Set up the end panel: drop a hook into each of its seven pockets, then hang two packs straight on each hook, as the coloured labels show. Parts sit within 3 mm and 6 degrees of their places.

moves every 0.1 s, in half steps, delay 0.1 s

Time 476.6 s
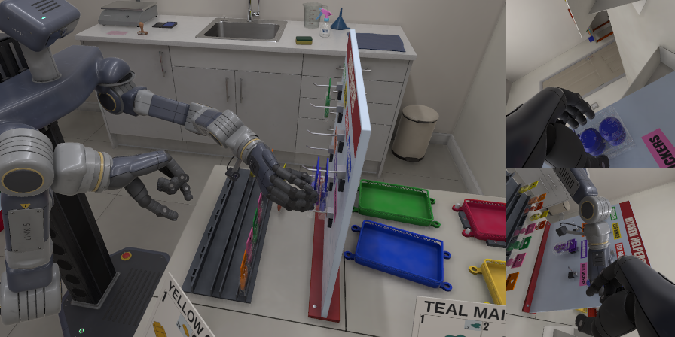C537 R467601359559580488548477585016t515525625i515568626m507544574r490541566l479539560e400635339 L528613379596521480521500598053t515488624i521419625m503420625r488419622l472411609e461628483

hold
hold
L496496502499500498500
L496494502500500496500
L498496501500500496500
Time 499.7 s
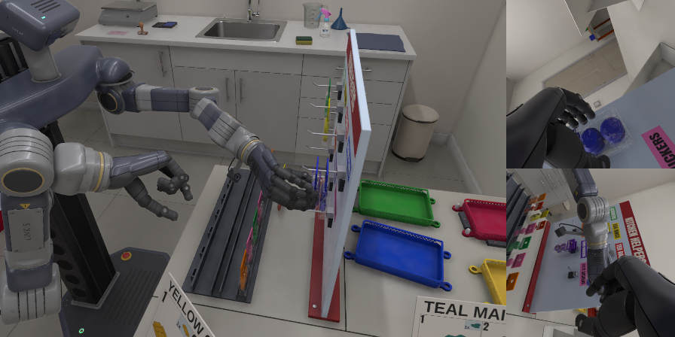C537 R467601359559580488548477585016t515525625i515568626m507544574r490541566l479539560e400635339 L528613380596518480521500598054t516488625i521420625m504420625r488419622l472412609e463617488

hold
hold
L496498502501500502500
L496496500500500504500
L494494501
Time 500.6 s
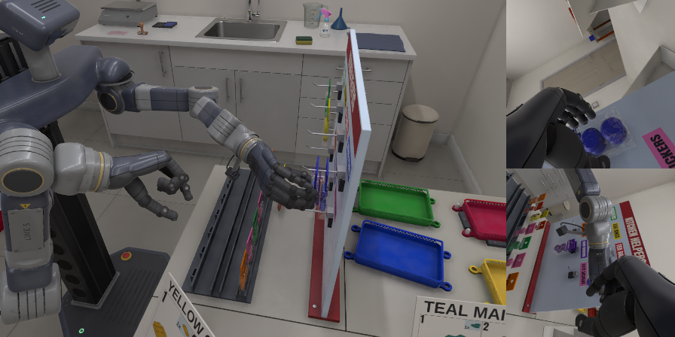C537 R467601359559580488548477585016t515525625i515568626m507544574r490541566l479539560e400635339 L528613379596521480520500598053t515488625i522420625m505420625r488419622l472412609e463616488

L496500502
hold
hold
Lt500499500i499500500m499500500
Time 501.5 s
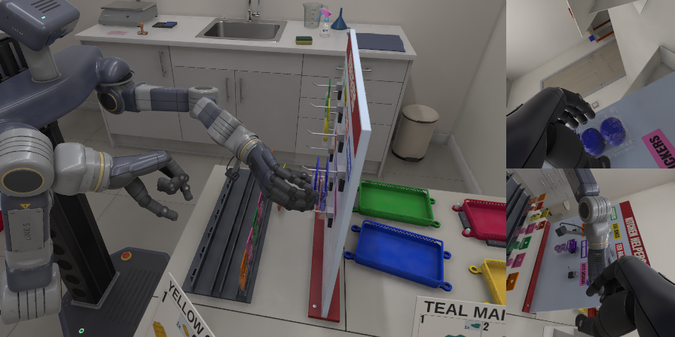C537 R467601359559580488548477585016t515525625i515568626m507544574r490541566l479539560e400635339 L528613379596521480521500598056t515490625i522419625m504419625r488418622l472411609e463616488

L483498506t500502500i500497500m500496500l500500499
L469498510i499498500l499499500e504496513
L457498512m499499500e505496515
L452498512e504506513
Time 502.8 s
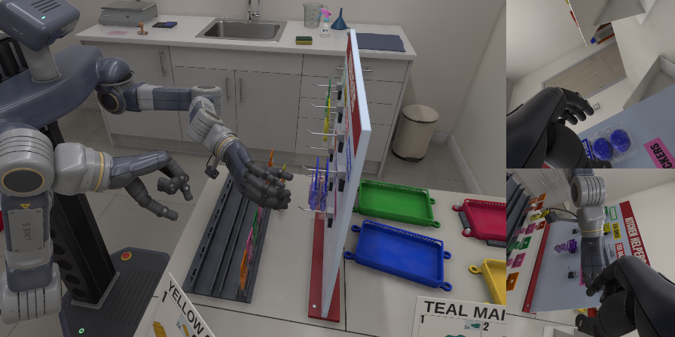C537 R467601359559580488548477585016t515525625i515568626m507544574r490541566l479539560e400635339 L516613382596521480520500598068t515495625i521412626m504412626r488411622l473409609e464617493

Lr500492499
Ll500497498
hold
hold
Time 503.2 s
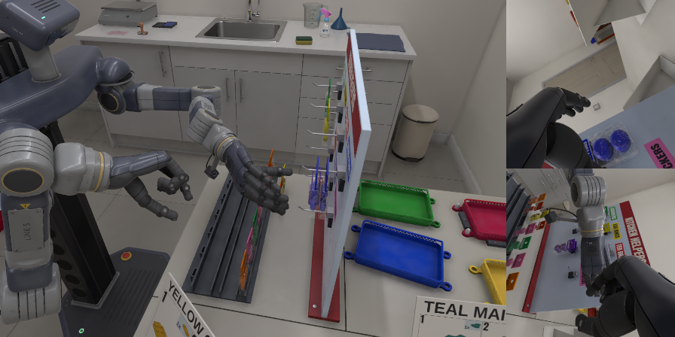C537 R467601359559580488548477585016t515525625i515568626m507544574r490541566l479539560e400635339 L515613382596521480521500598096t515512623i521394624m504394626r488394622l472397603e464617493

hold
L494508519500504500500t500492501i500504501m500504500r500504500l499504502
L489520537499508503500t500484501i500512501m500512500r500512500l500511505
L485532556499512503500t500485501i500513501r500512500l500511505
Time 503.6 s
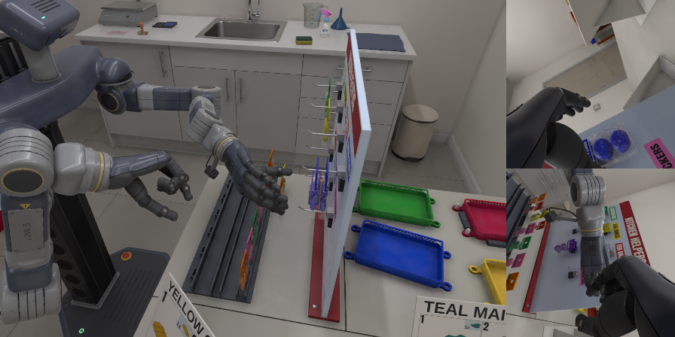C537 R467602359559580488548477585016t515525625i515568626m507544574r490541566l479539560e400635339 L515613382596521479521500598096t515512623i521395624m504394626r488394621l473399604e465618494

L481542571497516504500t500488500i500511500m500511500r500512500l500505502e507530592
L478552582497518504500t500495500i500504500m500510500r500505500l500503501e501532602
L476556587500514504500t500497500i500504500m500505500r500505500e492534606
L474556588500508504500i500504500m500505500r500504500e482554591
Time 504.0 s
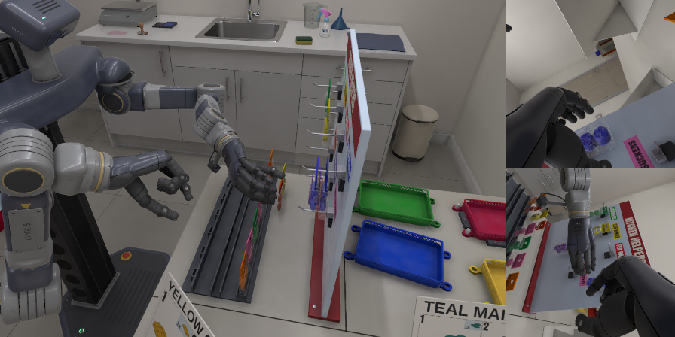C537 R467602359559580488548477585016t515525625i515568626m507544574r490541566l479539560e400635339 L511623397592522468532502595069t515493624i521410626m504409626r488409622l473410609e466625513

L473558586501500506500i500499500m500500499e473570582
L475558586503492505500t500494500i500501500m500502500
L474556584504486505500t500499500i500502500e461578552
L477558585506482504500t500497500i500502500e451586546
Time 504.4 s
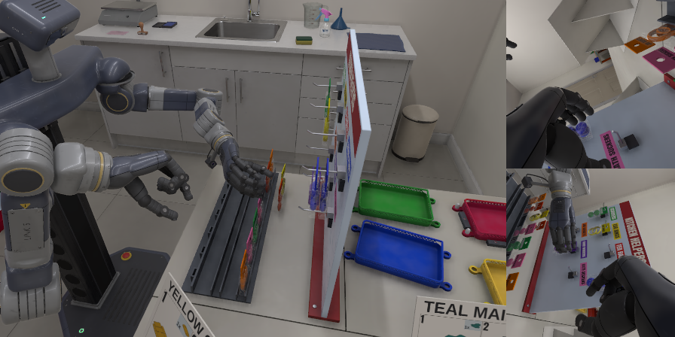C537 R467601359559580488548477585016t515525625i515568626m507544574r490541566l479539560e400635339 L506636415591526467533503594064t515492624i521411626m504413625r488413622l473412609e461638531

L482558587506484504500t500503500i500501500l499499500
L487560587504488505500
L491560587503490505500e438538566
L495560587503494505500l500501500e436524569
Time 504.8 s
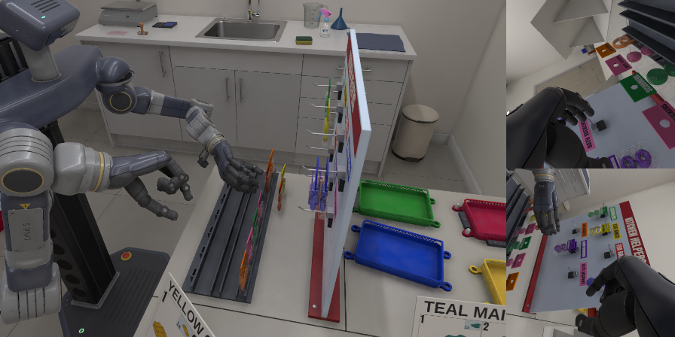C537 R467601359559580488548477585016t515525625i515568626m507544574r490541566l479539560e400635339 L502649434593529478523500597063t515491625i521414626m504414626r488413622l472411609e448655543

L497562586503498505500e425526565
L499560585503500505500
L499560585503500505500
L500560587e440462569
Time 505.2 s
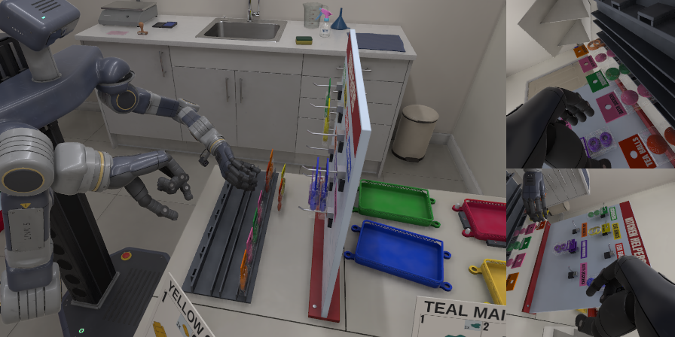C537 R467601359559580488548477585016t515525625i515568626m507544574r490541566l479539560e400635339 L501662453592533481521500598063t515492624i521414626m504414626r488413622l472412609e432659558

L502560586500500504500
L503556579501500506500
L506548566
L512534539502498504500
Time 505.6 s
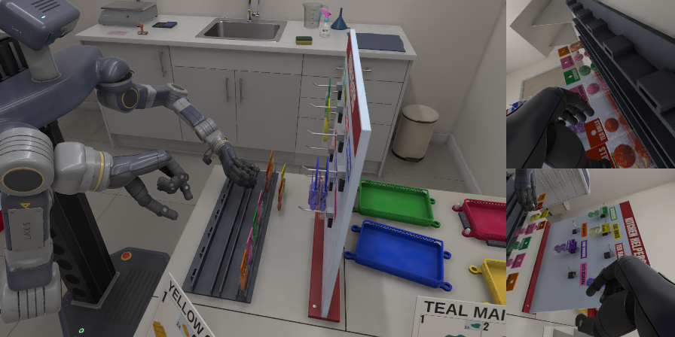C537 R467601360559580488548477585016t515525625i515568626m507544574r490541566l479539560e400635339 L501675471591536481521500598063t515492624i521414626m504414626r488413622l472412609e421649572

L519520515
L513510500
L504502498
hold
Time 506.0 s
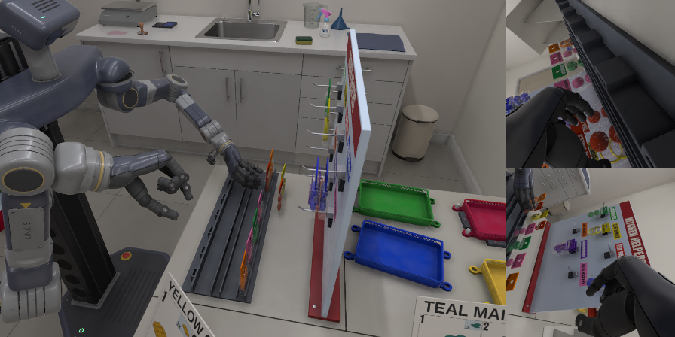C537 R467601360559580488548477585016t515525625i515568626m507544574r490541566l479539560e400635339 L504681476591537482520500598063t515492624i521414626m504414626r488413622l472412609e422643574

hold
hold
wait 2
L499500498
hold
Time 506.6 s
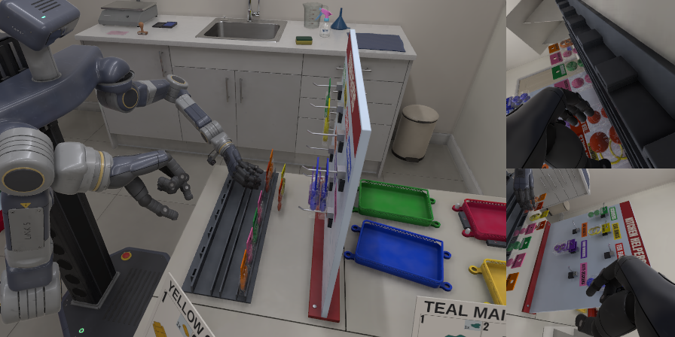C537 R467601360559580488548477585016t515525625i515568626m507544574r490541566l479539560e400635339 L505681476591538482520500598063t515492624i521414626m504414626r488413622l472412609e422643574

hold
hold
hold
Le500502500
Le496510500
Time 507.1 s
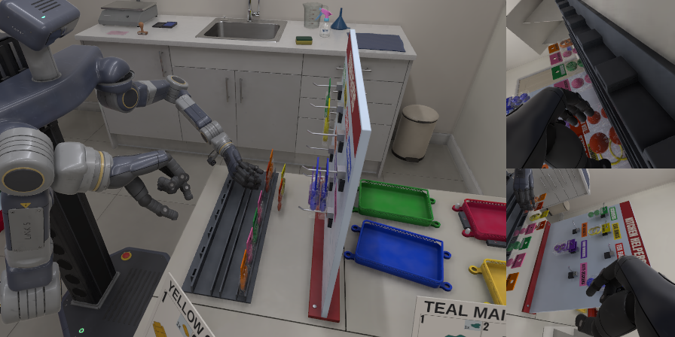C537 R467601360559580488548477585016t515525625i515568626m507544574r490541566l479539560e400635339 L505681476591538482520500598063t515492624i521414626m504414626r488413622l472412609e422644573

Le492520497
L498498501e487528495
Le480538492
Le474552484
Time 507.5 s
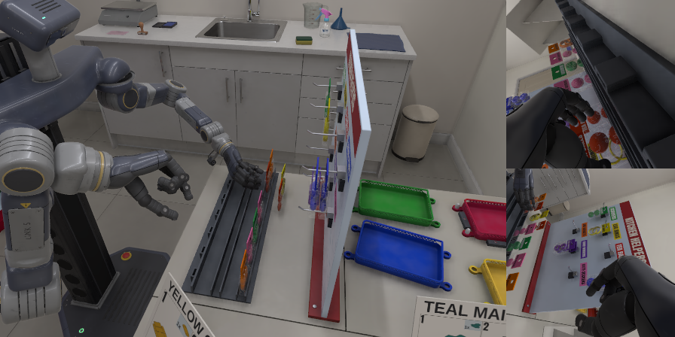C537 R467601360559580488548477585016t515525625i515568626m507544574r490541566l479539560e400635339 L505681476591538482520500598063t515492624i521414626m504414626r488413622l472412609e420648573

Le468566476
Le465574468
Le464578458
Le463578447
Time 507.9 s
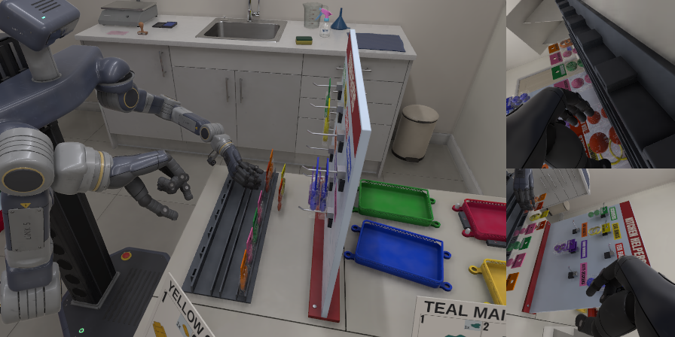C537 R467601360559580488548477585016t515525625i515568626m507544574r490541566l479539560e400635339 L505681476591538482520500598063t515492624i521414626m504414626r488413622l472412609e413661568

Le466574439
Le476554450
hold
hold
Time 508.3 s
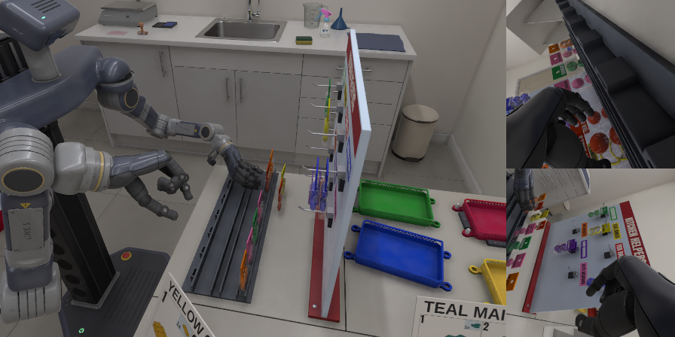C537 R467601359559580488548477585016t515525625i515568626m507544574r490541566l479539560e400635339 L505681476591538482520500598063t515492624i521414626m504414626r488413622l472412609e406676557

L509502500
L516504497
L520506495497502499500
L521508497
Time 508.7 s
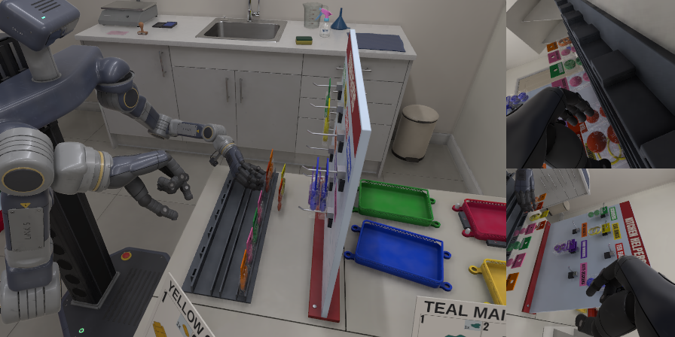C537 R467601360559580488548477585016t515525625i515568626m507544574r490541566l479539560e400635339 L507682475591538482520500598063t515492624i521414626m504414626r488413622l472412609e408676556

L517506498500500500500
L513504498
L508502498
L502500499
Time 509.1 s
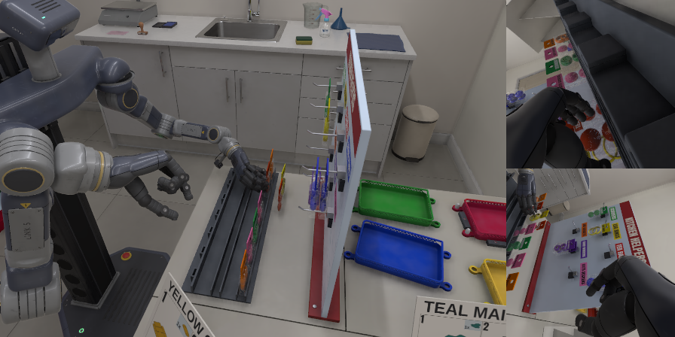C537 R467601360559580488548477585016t515525625i515568626m507544574r490541566l479539560e400635339 L511683474591538481520500598063t515492624i521414626m504414626r488413622l472412609e411676555

hold
hold
hold
Lt500496500i500503500m500504500r500504500l500504500
Li500504500m500505500r500505500l500505500
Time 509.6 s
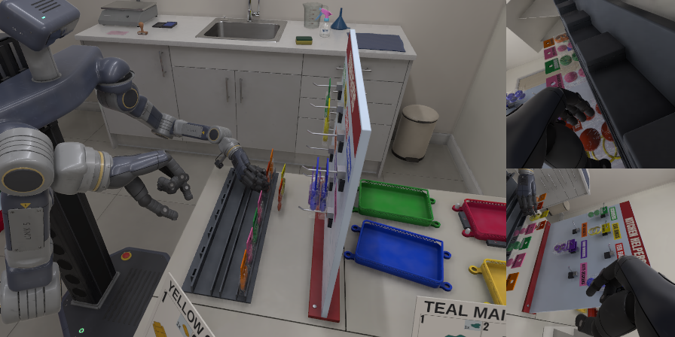C537 R467601360559580488548477585016t515525625i515568626m507544574r490541566l479539560e400635339 L511683474591537481520500598063t515492624i521414626m504414626r488413622l472412609e412676555

Lt500495500i500504500m500505500r500505500
Lt500499500i500500499m500501500
Lt500495500i500502500m500502500
Lt500493500i500503500r500505500l500504500
L498496501t500493499i500504500m500503499l500505500
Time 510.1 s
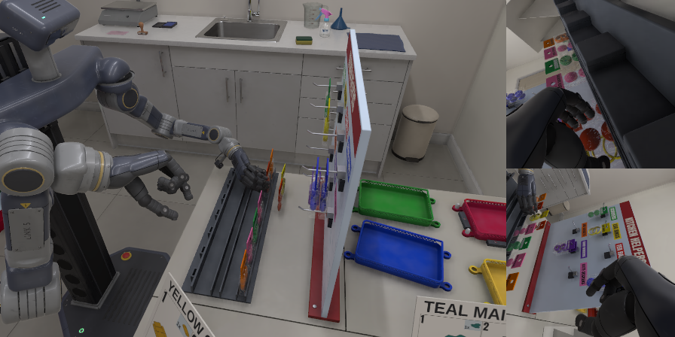C537 R467601360559580488548477585016t515525625i515568626m507544574r490541566l479539560e400635339 L511683474591537481520500598055t515488625i521417625m504418626r488418622l472417609e412676555

L498482501t500493499i500504500m500504499r500501500l500505500
L498464501t500493499r500501500
L498450501t499494500i500502500m500502500l501500500
L498440496t499496500i500501500
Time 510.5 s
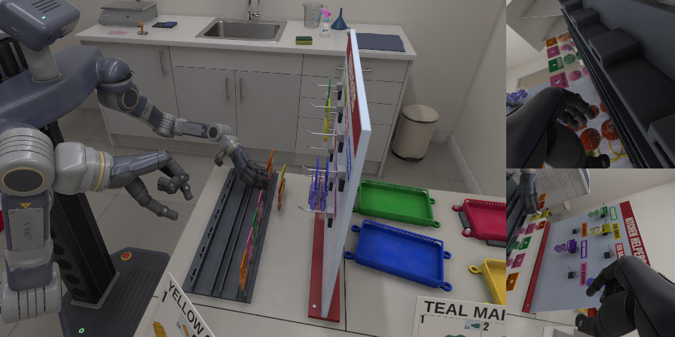C537 R467601360559580488548477585016t515525625i515568626m507544574r490541566l479539560e400635339 L511680474591537481520500598052t516487624i521420625m504420625r488420622l472421609e413674556

L502434477t498497500m500501500
L505430455i501500500r499500500
L506426439t499498500l499500500
L504424431
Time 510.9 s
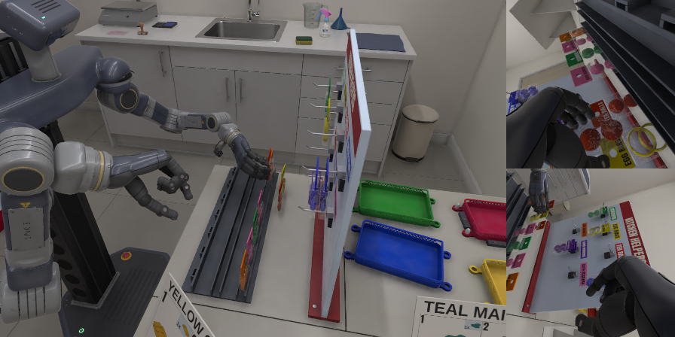C537 R467601360559580488548477585016t515525625i515568626m507544574r490541566l479539560e400635339 L512666469591538481521500598053t515488625i521419625m504420625r488420622l473421609e422670556

L505422428i499500500r501500500
L505422428t499496500i499501500e582454458
L505422428t499495500e580448454
L508422429t499494500i500502500r500501500e575446448
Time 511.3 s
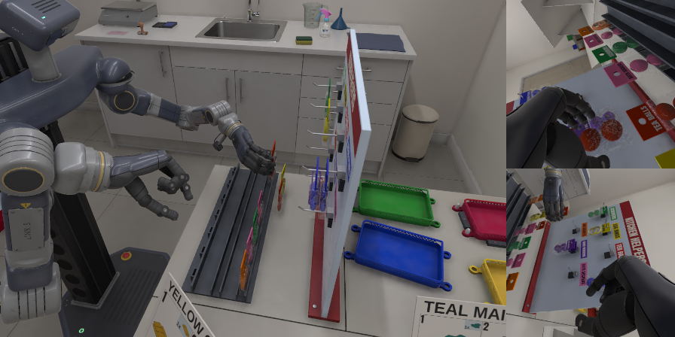C537 R467601359559580488548477585016t515525625i515568626m507544574r490541566l479539560e400635339 L513651456591538481521500598053t515488625i521419625m504420625r487420622l472421609e440662548

L508424429e568442443
L506424430e560438440
L506422430t500496499
L506422430t500497499i500501500
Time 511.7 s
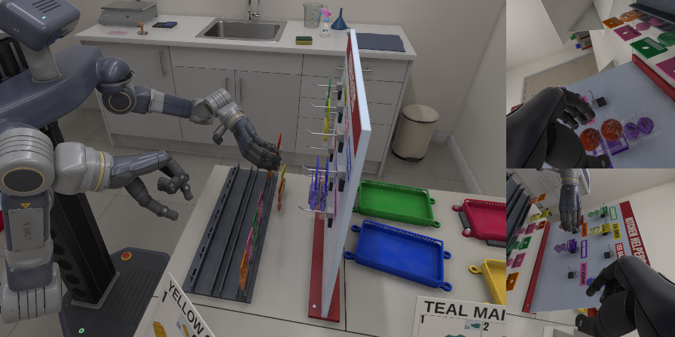C537 R467601359559580488548477585016t515525625i515568626m507544574r490541566l479539560e400635339 L516633438591538481520500598053t515487625i521419626m504420625r488420622l472421609e455648536

L506424430t499498500
L507426432t499498500
L513434440
L521448452t500495500
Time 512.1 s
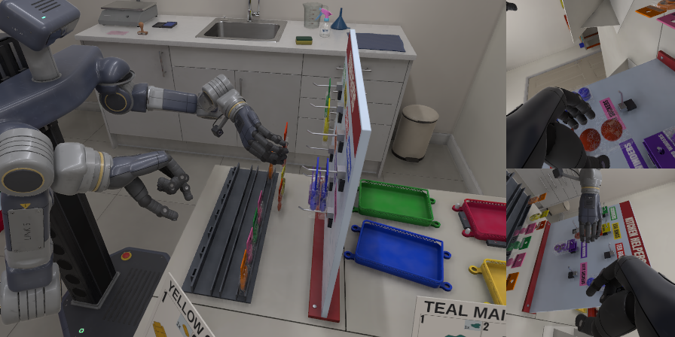C537 R467602359559580488548477585016t515525625i515568626m507544574r490541566l479539560e400635339 L518616422590538481520500598053t515488625i521419626m504420625r488420622l472421609e464634521

L529470473t500494500
L529490490499500498500i500502500
L518498500
Lt499496500i500501500
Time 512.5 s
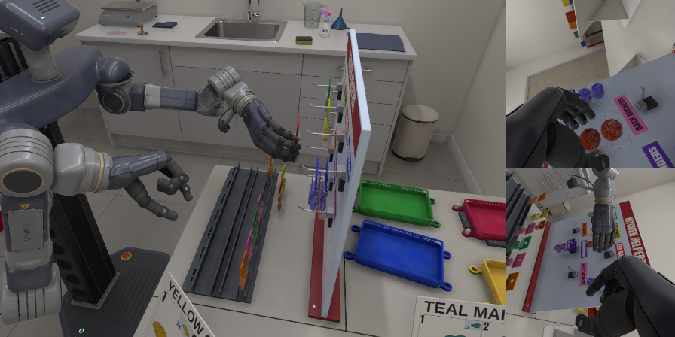C537 R467602359559580488548477585016t515525625i515568626m507544574r490541566l479539560e400635339 L524609414591538481520500598053t515487625i521419626m504420625r488420622l472421609e466627512

Lt499497500
Lt499498500
Lt500496499
Lt500495499i500502500
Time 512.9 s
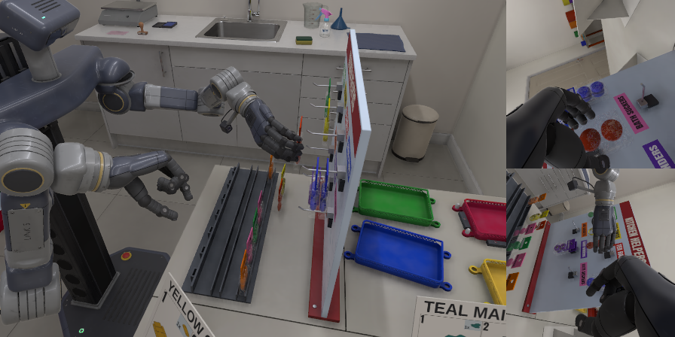C537 R467601359559580488548477585016t515525625i515568626m507544574r490541566l479539560e400635339 L524609414591537481520500598053t515488625i521419626m504420625r488420622l472421609e466627512

L498500505t500494499m500502500
hold
Lt499496500
L497498504t499497500i500501500
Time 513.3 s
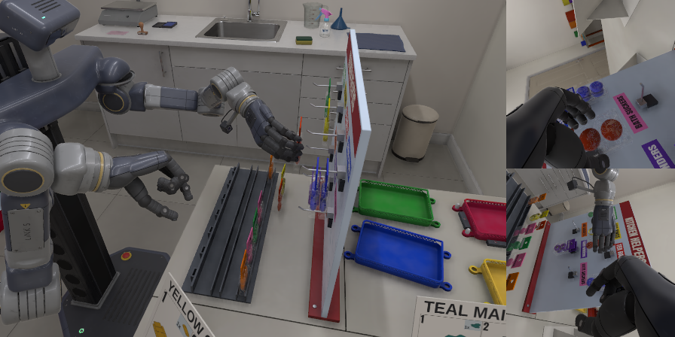C537 R467601359559580488548477585016t515525625i515568626m507544574r490541566l479539560e400635339 L525609415591537481520500598052t516487624i521419626m504420626r488420622l472421609e466628512

Lt499498500
Lm500501500
L504500500500502500500t499498500
L515500499502504499500
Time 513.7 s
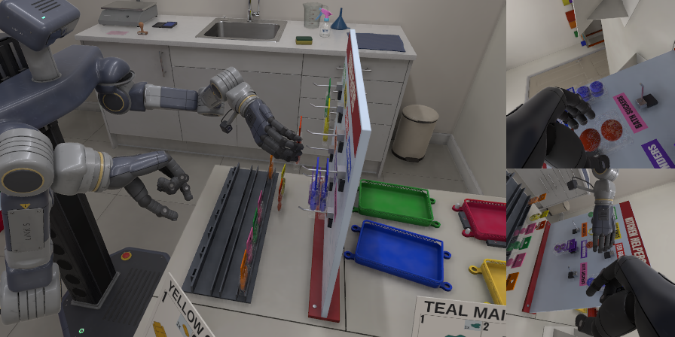C537 R467601359559580488548477585016t515525625i515568626m507544574r490541566l479539560e400635339 L524609415591537481520500598053t515488624i521419626m504420626r488420622l472421609e466628512

L521502498
L521506497503502501500t500496500
L522508496t500495500
L522506496
